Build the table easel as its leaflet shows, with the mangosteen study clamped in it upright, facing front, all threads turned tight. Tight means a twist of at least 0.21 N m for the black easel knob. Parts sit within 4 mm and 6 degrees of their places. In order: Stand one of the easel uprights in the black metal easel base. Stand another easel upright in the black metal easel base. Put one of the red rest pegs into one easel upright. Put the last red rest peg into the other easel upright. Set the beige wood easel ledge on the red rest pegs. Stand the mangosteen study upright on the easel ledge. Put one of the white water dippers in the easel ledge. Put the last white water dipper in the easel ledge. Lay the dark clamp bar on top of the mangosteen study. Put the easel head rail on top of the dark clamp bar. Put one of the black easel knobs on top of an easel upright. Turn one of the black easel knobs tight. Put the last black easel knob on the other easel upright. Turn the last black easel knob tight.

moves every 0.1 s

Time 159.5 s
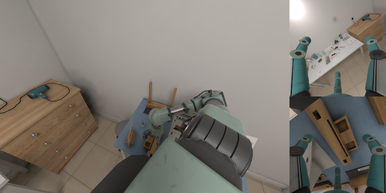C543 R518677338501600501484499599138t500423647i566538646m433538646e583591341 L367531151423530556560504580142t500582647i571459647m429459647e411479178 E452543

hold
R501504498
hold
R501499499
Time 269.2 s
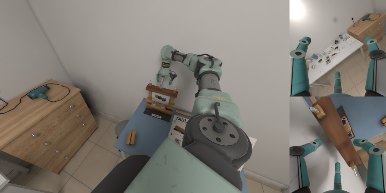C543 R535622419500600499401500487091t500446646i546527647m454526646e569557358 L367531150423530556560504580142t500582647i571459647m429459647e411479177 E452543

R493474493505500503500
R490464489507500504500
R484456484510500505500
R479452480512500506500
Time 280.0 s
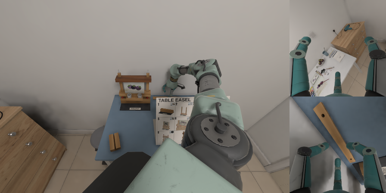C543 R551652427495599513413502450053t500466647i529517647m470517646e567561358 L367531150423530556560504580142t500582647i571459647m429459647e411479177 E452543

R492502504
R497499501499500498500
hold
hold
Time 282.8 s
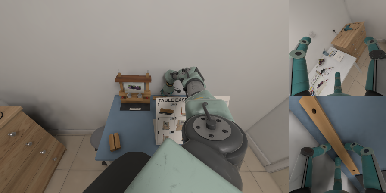C543 R549664428501599510414506450041t500472647i525514647m475515647e556572360 L367531150423530556560504580142t500582647i571459647m429459647e411479177 E452543

Rt500505500i495498500m504497500
Rt500506500i500500499m504497500
Rt500506500m505497500
Rt500506499i500500499m505498500
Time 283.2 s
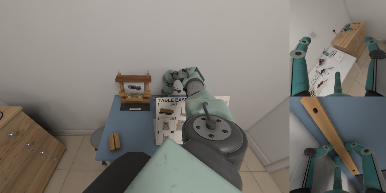C543 R549664428501599510414506450035t500477647i526515647m479511647e556572360 L367531150423530556560504580142t500582647i571459647m429459647e411479177 E452543

Rt500500499m505498500
Ri500499500m505498500
Rm505497500
Rm506497499
Ri499500500m507497499
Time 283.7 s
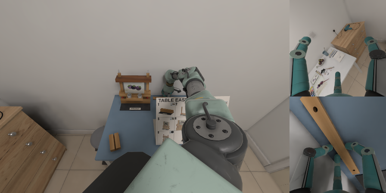C543 R549664428501599510413506450033t500477646i527515647m483508648e556572360 L367531150423530556560504580142t500582647i571459647m429459647e411479177 E452543

Rm507498499
Rm507498499
Rm507498499
Rm508497499
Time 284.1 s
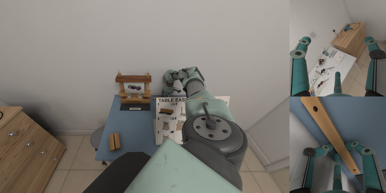C543 R549664428501599510413506450031t500477646i528515647m486507648e556572360 L367531150423530556560504580142t500582647i571459647m429459647e411479177 E452543

hold
Rm509497498
Rm509497498
Rt500503499i494497498m509498496
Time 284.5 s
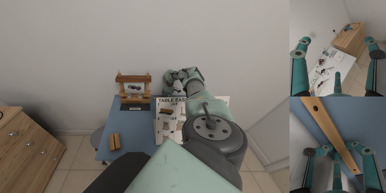C543 R549664428501599510413506450029t500477646i529515647m489504649e556572360 L367531150423530556560504580142t500582647i571459647m429459647e411479177 E452543

Rt500504499i492496498m510497495
hold
hold
Rm508499496
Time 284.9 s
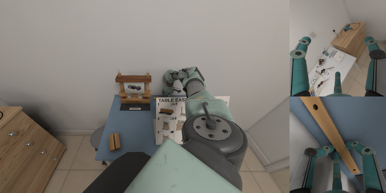C543 R549664428501599510414506450025t500480645i529514647m490502647e556572360 L367531150423530556560504580142t500582647i571459647m429459647e411479177 E452543

hold
hold
hold
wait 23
R501498499
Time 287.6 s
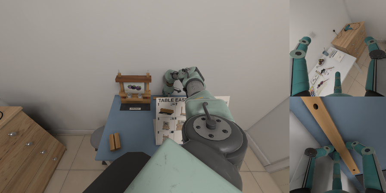C543 R549664428501599510414506450025t500480645i529514647m490501647e556572360 L367531150423530556560504580142t500582647i571459647m429459647e411479177 E452543

R501496499
R501492499
R500487499
R500480498
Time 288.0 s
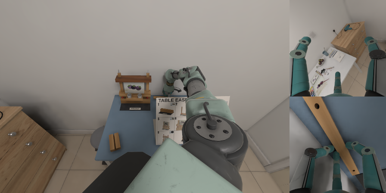C543 R549662428501599510414506450025t500480645i529514647m491501647e557570360 L367531150423530556560504580142t500582647i571459647m429459647e411479177 E452543

R499475498
R500474498
R500477499
R500484499
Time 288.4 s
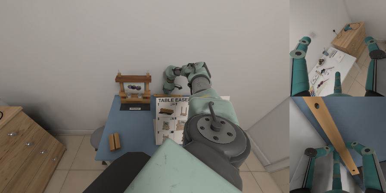C543 R549655428501599511414506450025t500480645i529514647m491501647e562565360 L367531150423530556560504580142t500582647i571459647m429459647e411479177 E452543

hold
R500495499
hold
hold
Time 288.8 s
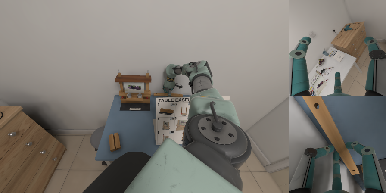C543 R549653428501599510413506450025t500480645i529514647m491501647e562564360 L367531150423530556560504580142t500582647i571459647m429459647e411479177 E452543

hold
hold
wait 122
R500493495500498500500
R500486491500495499500
